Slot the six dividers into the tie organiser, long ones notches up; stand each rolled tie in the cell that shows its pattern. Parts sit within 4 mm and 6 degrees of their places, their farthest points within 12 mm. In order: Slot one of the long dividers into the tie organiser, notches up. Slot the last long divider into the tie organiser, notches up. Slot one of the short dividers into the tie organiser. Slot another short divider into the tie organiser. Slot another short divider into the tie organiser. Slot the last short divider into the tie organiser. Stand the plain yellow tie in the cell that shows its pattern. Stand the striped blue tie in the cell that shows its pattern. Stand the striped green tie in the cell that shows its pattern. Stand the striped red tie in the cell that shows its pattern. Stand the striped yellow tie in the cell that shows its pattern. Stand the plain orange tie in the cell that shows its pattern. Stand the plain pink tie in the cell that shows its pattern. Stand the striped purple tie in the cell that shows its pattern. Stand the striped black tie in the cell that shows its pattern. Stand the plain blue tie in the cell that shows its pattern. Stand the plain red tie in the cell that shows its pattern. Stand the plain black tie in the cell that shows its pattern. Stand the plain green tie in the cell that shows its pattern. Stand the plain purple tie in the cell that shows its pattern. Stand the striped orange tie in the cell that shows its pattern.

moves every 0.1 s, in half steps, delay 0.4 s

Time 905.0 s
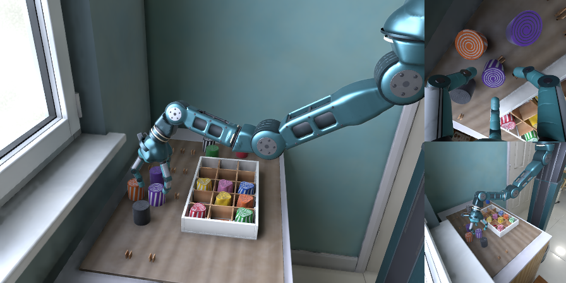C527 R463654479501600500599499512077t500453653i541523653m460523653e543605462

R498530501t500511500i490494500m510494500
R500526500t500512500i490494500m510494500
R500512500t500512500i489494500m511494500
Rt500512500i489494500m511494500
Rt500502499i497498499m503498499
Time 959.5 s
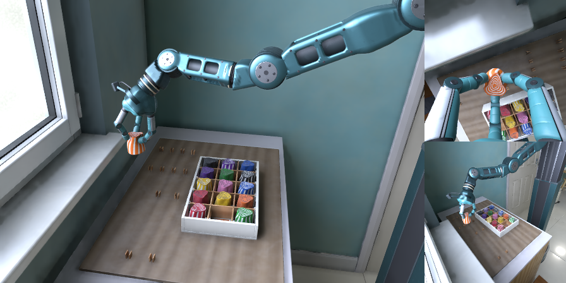C527 R449616484477597512583514554030t500476651i520511651m480512652e540560465

R576530463499460498500
R574532463500460500500
R576532461500460500500
R576532461499460498500
R574534463499460498500
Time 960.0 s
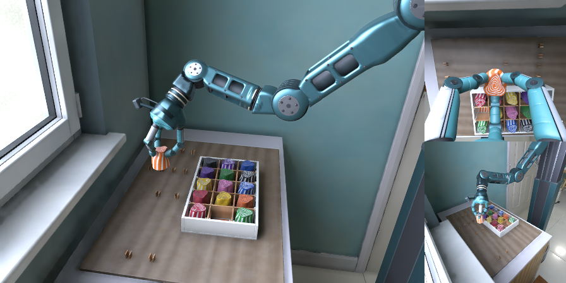C527 R469623474474597504560513579030t500476651i520511651m480512652e555578462

R574534463499460498500
R574534463499460498500
R574534463499460498500
R571532465499462498500
R565528466499466498500
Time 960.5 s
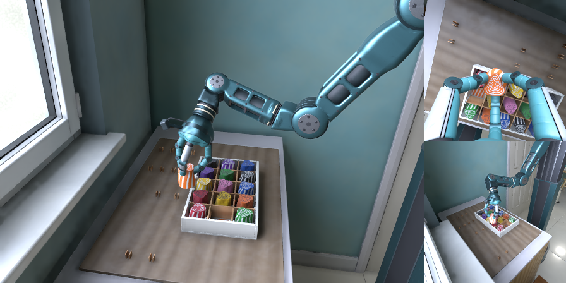C527 R489632463474597495528513595030t500476651i520511651m480512652e568588458

R550520473500474500500
R532514483500482500500
R515506493
R504502499499498498500
R500500500
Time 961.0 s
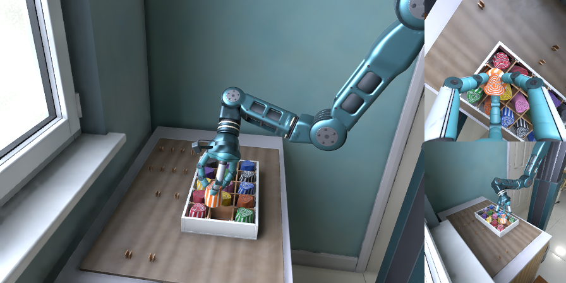C527 R508640454478597486494513599030t500476651i520511651m480512652e579594454

hold
hold
hold
R497508499
R496520495
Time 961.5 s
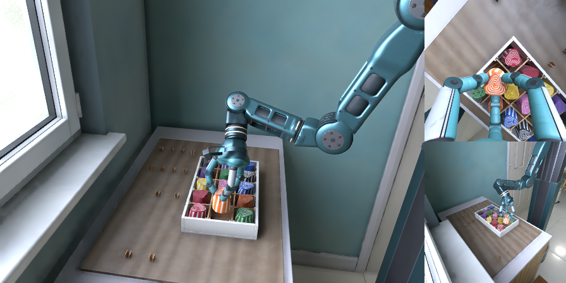C527 R512642452480597484485513598030t500476651i520511651m480512652e582595452

R497538497
R499550498
R500554500
R500548500
R500536500
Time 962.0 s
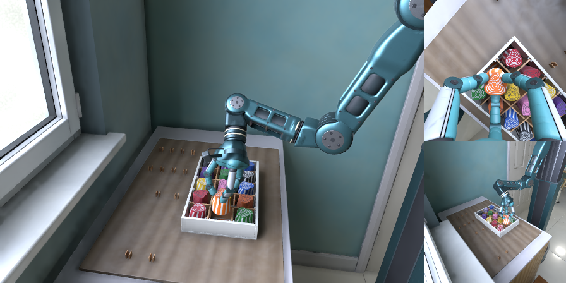C527 R512644451480597484486513598030t500476651i520511651m480512652e582595452

R500522500
R500510500
hold
hold
R500498500t500501500i498499500
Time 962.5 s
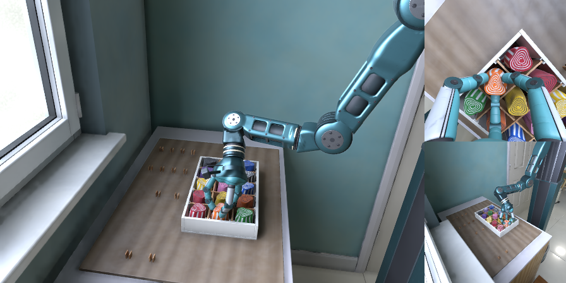C527 R511656451480597484486513598030t500476651i520511651m480512652e581595452

R500496500t500498500i501501500m499500500
R500492500t500492501i507504501m493504501
R500488500t500489501i511506501m490506501
R500478500t500491500m491505500
R500464500t500495500
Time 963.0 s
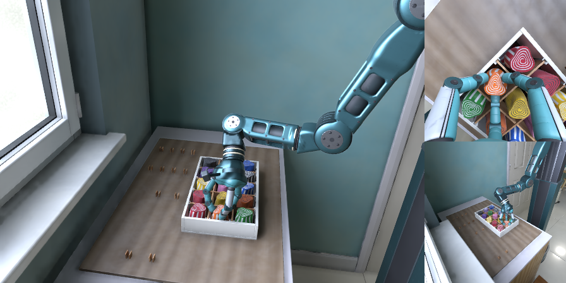C527 R511657451480597485486513598030t500476652i520511652m480512652e581595452

R492440501499500504500t500498500
R482418502501500510500i501501500
R473406502501500516500
R472408503502500518500
R476430504500500515500
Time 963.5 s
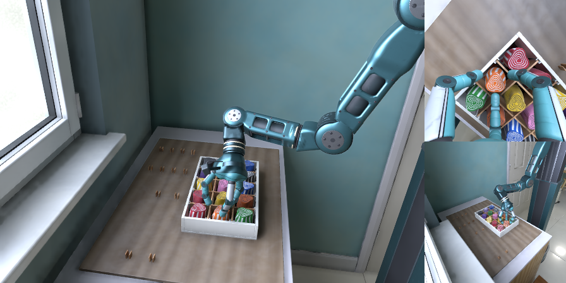C527 R511651451479597485486513598054t500464652i530518653m469518652e582595452

R484456501501500510500
R492480501
hold
hold
hold
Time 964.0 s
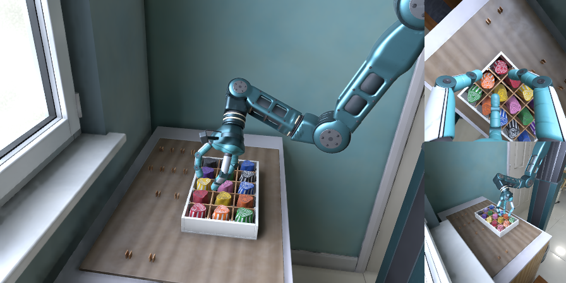C527 R505630452467593486484510598056t500464652i531518653m469518652e580594453

hold
hold
hold
hold
hold
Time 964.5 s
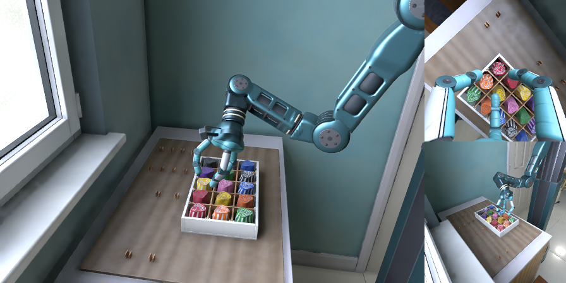C527 R504628452466593486484509598056t500464652i531518653m469518652e580594453

hold
hold
hold
hold
hold
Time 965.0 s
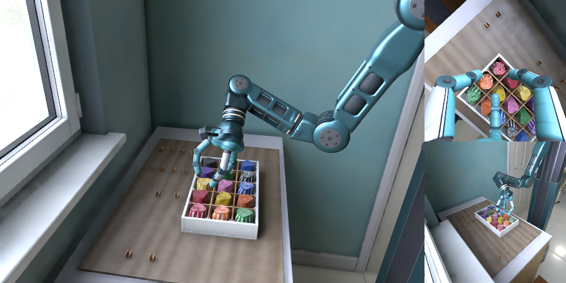C527 R504628452466593486484509598056t500464652i531518653m469518652e580594453

done
